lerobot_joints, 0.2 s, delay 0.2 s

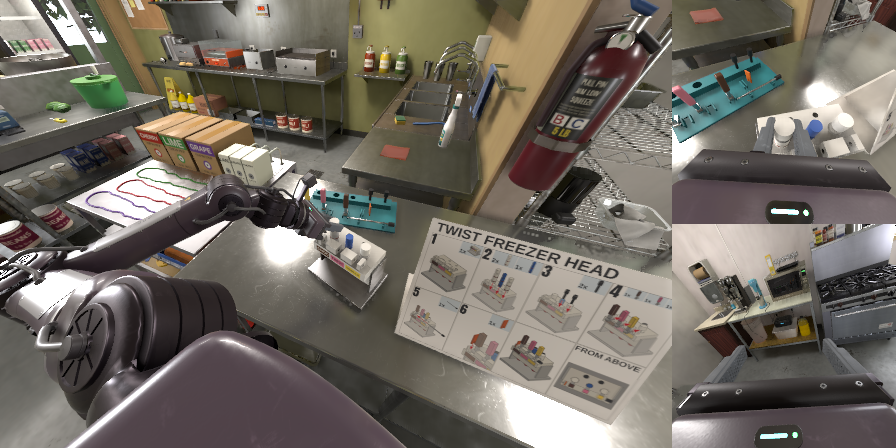R joints 159 7 52 133 77 -14 -13, 110 -656 452, 49 -83 -26, -87 -43 -24, 110. L joints 125 119 -123 135 -48 -11 -96, 449 340 188, 75 -23 -62, -29 -96 1, 25. Torso joints 786. Base. Head 40 44. Camera 114 53 612, 55 47 -69, 65 -76 0
{"right_j1.pos": 158.8, "right_j2.pos": 6.8, "right_j3.pos": 52.3, "right_j4.pos": 132.8, "right_j5.pos": 77.1, "right_j6.pos": -14.2, "right_j7.pos": -12.9, "right_grip.pos": 100, "left_j1.pos": 125.0, "left_j2.pos": 119.1, "left_j3.pos": -122.5, "left_j4.pos": 135.1, "left_j5.pos": -47.9, "left_j6.pos": -11.0, "left_j7.pos": -96.3, "left_grip.pos": 22, "t1.pos": 786.4, "forward.pos": 0.0, "left.pos": 0.0, "turn_left.pos": 0.0, "pan.pos": 40.2, "tilt.pos": 43.8}

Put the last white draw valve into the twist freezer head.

{"right_j1.pos": 158.7, "right_j2.pos": 6.6, "right_j3.pos": 52.3, "right_j4.pos": 132.9, "right_j5.pos": 77.1, "right_j6.pos": -14.1, "right_j7.pos": -12.7, "right_grip.pos": 100, "left_j1.pos": 122.9, "left_j2.pos": 119.5, "left_j3.pos": -129.1, "left_j4.pos": 133.1, "left_j5.pos": -40.4, "left_j6.pos": -12.9, "left_j7.pos": -102.3, "left_grip.pos": 0, "t1.pos": 785.8, "forward.pos": 0.0, "left.pos": -0.1, "turn_left.pos": 0.0, "pan.pos": 40.1, "tilt.pos": 43.8}
